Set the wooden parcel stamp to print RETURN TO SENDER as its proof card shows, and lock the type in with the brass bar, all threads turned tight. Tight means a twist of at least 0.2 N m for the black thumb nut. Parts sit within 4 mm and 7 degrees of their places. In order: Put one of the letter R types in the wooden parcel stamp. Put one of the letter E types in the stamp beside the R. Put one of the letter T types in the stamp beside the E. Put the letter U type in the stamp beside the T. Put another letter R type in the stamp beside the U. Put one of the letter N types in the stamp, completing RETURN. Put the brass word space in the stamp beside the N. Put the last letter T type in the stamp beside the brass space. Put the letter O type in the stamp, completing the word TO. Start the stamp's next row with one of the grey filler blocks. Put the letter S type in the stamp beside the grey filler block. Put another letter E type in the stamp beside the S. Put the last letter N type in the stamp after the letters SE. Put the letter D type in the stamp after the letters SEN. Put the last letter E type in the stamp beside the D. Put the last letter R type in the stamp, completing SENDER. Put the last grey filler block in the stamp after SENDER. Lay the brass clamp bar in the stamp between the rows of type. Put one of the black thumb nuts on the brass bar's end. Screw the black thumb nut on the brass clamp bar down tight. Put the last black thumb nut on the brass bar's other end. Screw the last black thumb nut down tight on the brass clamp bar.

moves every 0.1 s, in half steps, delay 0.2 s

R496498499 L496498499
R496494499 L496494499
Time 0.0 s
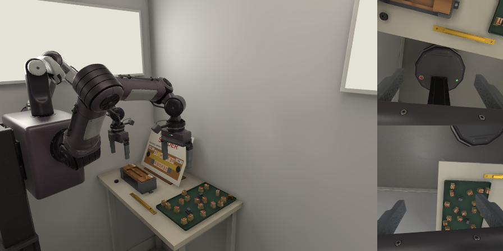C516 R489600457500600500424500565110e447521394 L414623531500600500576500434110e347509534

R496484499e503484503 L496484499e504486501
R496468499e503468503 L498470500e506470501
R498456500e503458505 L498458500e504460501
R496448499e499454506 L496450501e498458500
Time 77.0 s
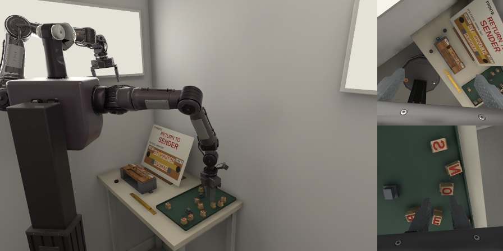C516 R529677515500600500550500414028e502544481 L388538591509599512599490503110e320474522

R496496499500500498500
hold
hold
hold
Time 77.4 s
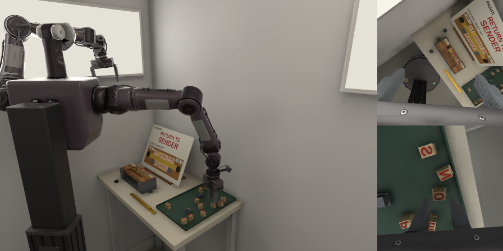C516 R529677514500600500548500413028e502544481 L387538591509599512599490503110e320474522

hold
R498508500
R500518502
R500522500
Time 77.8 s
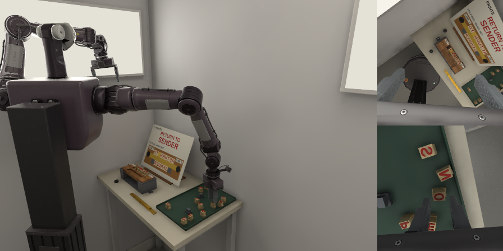C516 R530677514500600500549500413028e502545482 L388538591509599512599490503110e320474522

R498520500
R497516497
R499510498500500500486
hold
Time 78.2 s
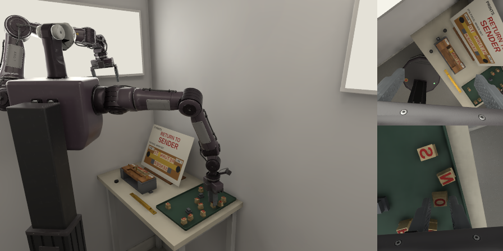C516 R530682514500600500549500413028e502547486 L388538591509599512599490503110e320474522

hold
hold
hold
hold
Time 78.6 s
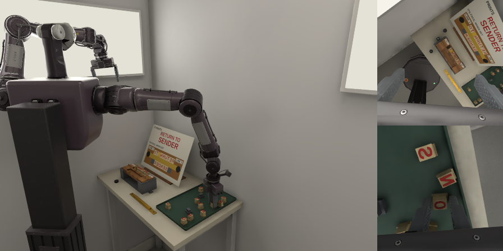C516 R530683514500600500549500413026e502548487 L388538591509599512599490503110e320474522

R498496500500500500491
R498484500
R496466499
R484436506500504500500
R469410517500510500500
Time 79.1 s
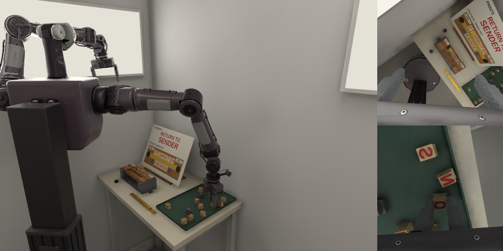C516 R530682514500600500549500413019e502547486 L388538591509599512599490503110e320474522

R439404541500520500500
R409414562500530500500
R393444575500534500500
R388476578500536502500
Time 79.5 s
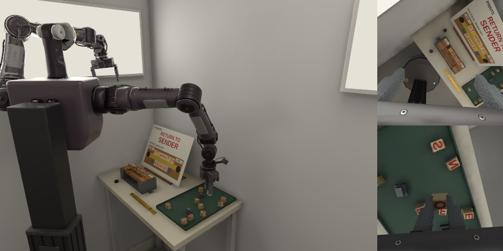C516 R523665519500600500541500409019e500540473 L388538590509599512599490503110e320474522

R388494580500538502500
R388498578500538500500
R387498575500538500500
R387498575500538500500
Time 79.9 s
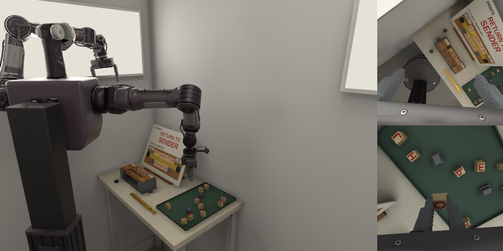C516 R496658539500600500511500401019e502544481 L388538591509599512599490503110e321474522

R387498575500536500500
R386498577502536500500
R388498578502538500500e480528615
R389498576500538500500
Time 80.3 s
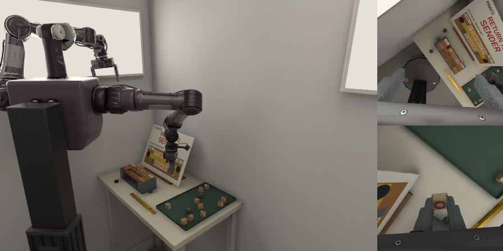C516 R474658553500600500486500401019e502549497 L387538591509599512599490503110e320474522

R391498576500538500500
R389500574500538500500
R387498575500538500500
R389498574502538500500
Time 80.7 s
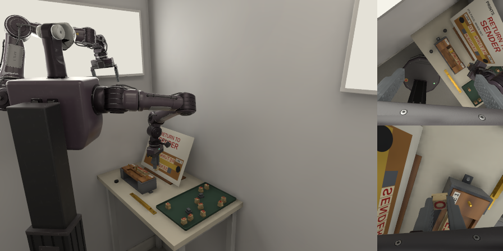C516 R447658573500600500455500411019e492558529 L388538591509599512599490503110e320473522

R392498572502536500500e416520591
R399500568500534500500
R426500548500524500500
R459500525502514500500
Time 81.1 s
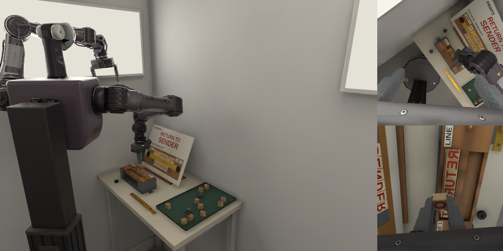C516 R426658588500600500434500425019e479562545 L387538591509599512599490503110e321473521

R484498508
hold
R500498498500500500500
hold
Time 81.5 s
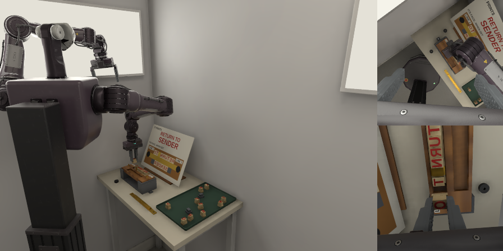C516 R415658596500600500425500434019e469564552 L387538591509599512599490503110e321473521

hold
hold
hold
R499512496503500503500
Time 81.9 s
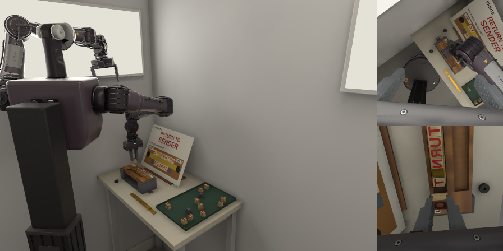C516 R415658596500600500425500434019e469565552 L388538591509599512599490503110e321474521

R501524494507500504500
R504528493
R504526493
R501522494
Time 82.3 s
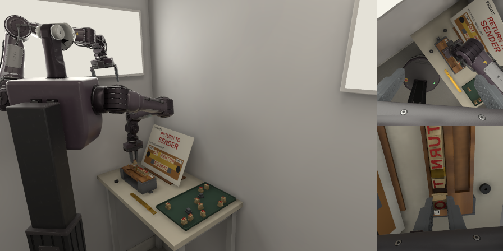C516 R415661596498600502425500434019e470566551 L387538591509599512599490503110e321474521

R499518498
R498514500
R498510500
R500508498
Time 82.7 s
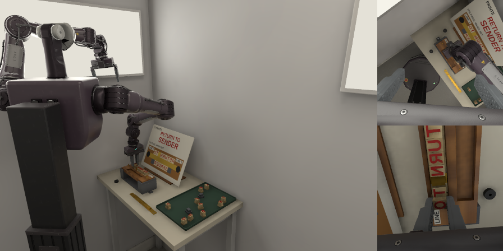C516 R416666595498600503425501434019e470568550 L388538591509599512599490503110e321474521

R500504498
hold
hold
R499498498
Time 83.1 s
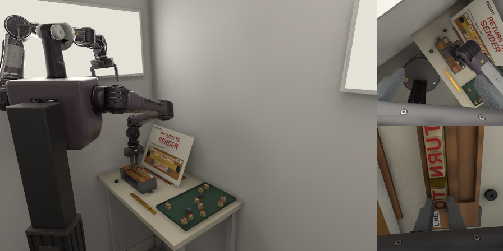C516 R416668595498600503425500434019e470569550 L387538591509599512599490503110e321474521

hold
hold
hold
R499498498500500500510
R499498498500500500509
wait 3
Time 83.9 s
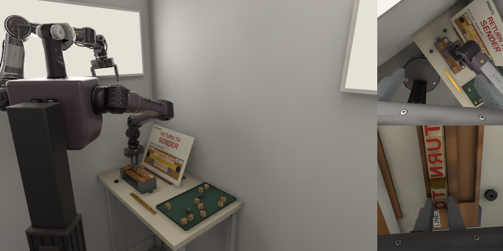C516 R416668595498600503425500434019e470569550 L388538591509599512599490503110e321474521

hold
R498494500
R498482500
R504470493
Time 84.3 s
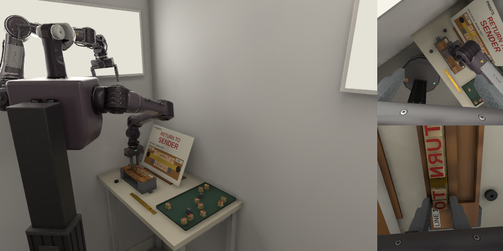C516 R416668595498600503425500434028e470569550 L388538591509599512599490503110e321474521

R523464483500502500500
R548468471
R582484450500504500500
R606496436498508500500
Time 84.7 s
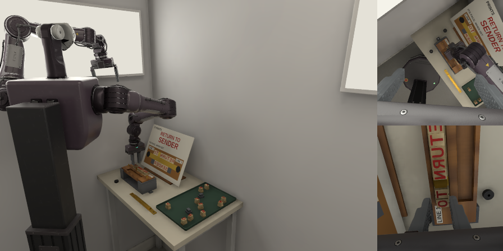C516 R421661592498600503425500434028e476566546 L387538591510599512599490503110e321474521

R616498430498508500500
R618498430498506500500e566468409
R616500430498506500500e556462407
R614498431499508498500
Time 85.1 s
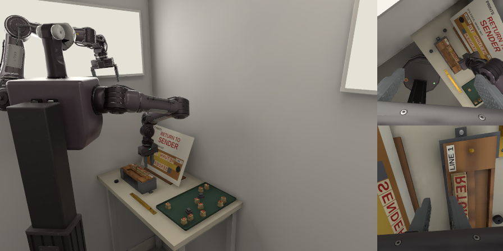C516 R444661579498600502421500438028e489562532 L388538591509599512599490503110e321474521

R616498430499508498500
R616500430500508500500
R618500430500508500500
R618508430498506500500
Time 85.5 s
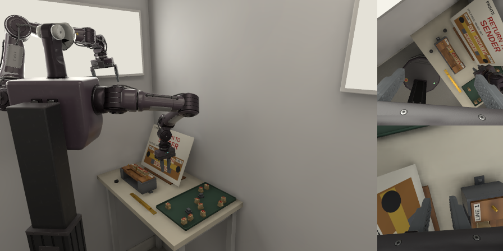C516 R470661564499600501418500443028e500554509 L387538591509599512599490503110e320473522

R616528432499506498500
R614548431499508498500
R613560433498508500500
R599558440500506500500
